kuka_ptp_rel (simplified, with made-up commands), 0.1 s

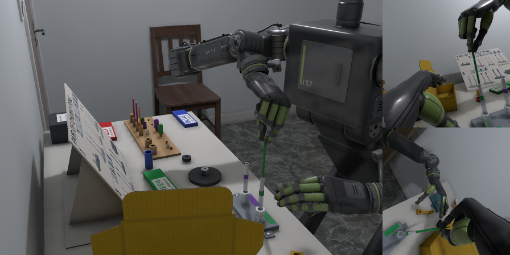R joints 82 20 -69 115 73 -64 -7, 394 95 237, 35 14 -93, -8 99 11, 0, tips 15 39 124, 16 55 126, 7 44 70, -10 40 62, -20 38 57. L joints -14 13 23 127 83 -58 -26, 397 201 122, 42 -67 -61, -74 14 -66, 96, tips 15 12 123, 21 -106 124, 4 -106 125, -13 -107 122, -28 -104 102. Torso joints 393. Base. Camera 967 656 600, -51 -76 -40, -83 56 -1

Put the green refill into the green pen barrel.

R: PTP_REL {A1 -0.69, A2 0.16, A3 -0.45, A4 0.21, A5 -0.78, A6 0.42, A7 -0.04}
